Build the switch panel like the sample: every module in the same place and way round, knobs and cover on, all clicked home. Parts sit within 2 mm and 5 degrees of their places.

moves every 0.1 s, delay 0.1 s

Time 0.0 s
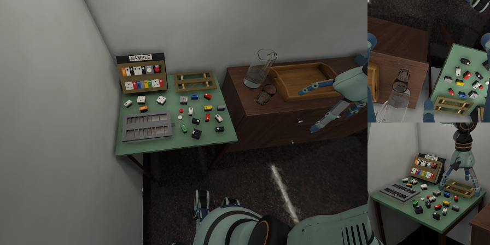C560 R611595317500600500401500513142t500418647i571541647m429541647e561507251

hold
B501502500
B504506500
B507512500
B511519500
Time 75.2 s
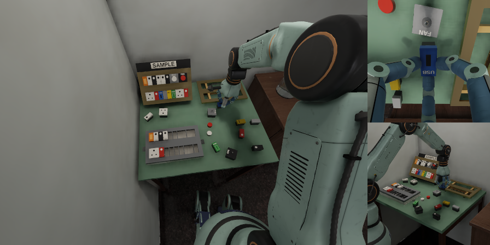C560 R546642359500600500528500596020t500481646i515509646m485508646e551529289

R449497459499468501500
R447500457499466501500
R447500457499466501500
R447500458499466501500
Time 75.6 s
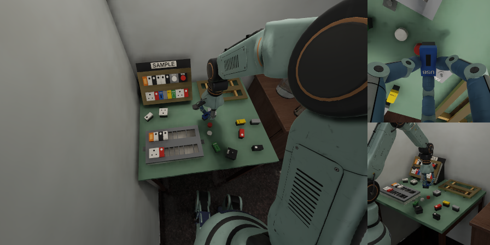C560 R527641344499600499486500599020t500481646i515509646m485508646e545523282

R447500458499466501500
R448500458499467501500
R447500457498466501500
R447500458498467501500i484489490
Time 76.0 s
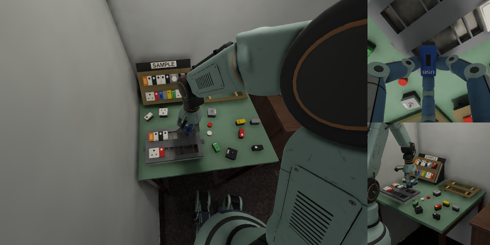C560 R501641323500600498434501575020t500481646i515509646m485508646e535518273

R449501460499468501500
R457505466499473501500
R467509474499479501500
R480511485499487501500
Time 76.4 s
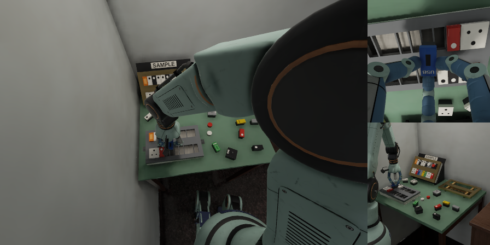C560 R482643308501600497410502543020t500480646i515509646m485508646e527519270

R491509494499495500500
R497505498
hold
R500500500500500501500
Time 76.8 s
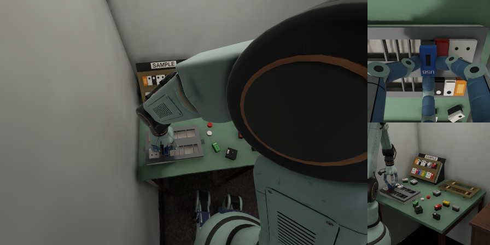C560 R480646306501600497408502538020t500480646i515509646m485508646e524520270

hold
hold
hold
R500502501498500499500
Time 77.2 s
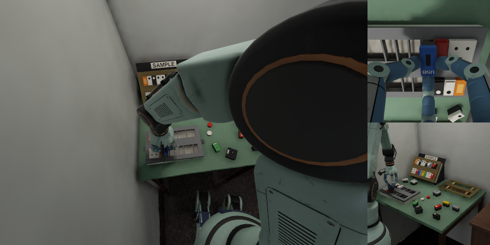C560 R480646306500600497408501538020t500480646i515509646m485508646e525520270

R500505502497500499500
R500506503496501499500
R501505502496501499500
R501505502496500499500
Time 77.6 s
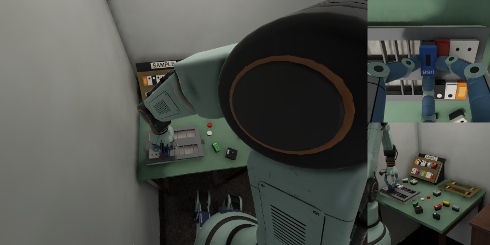C560 R480648307502600492408505539020t500480646i515509646m485508646e523522273

R500506501497500499500
R500506501
R500505501t500513494i484488491m516493492
R500503501
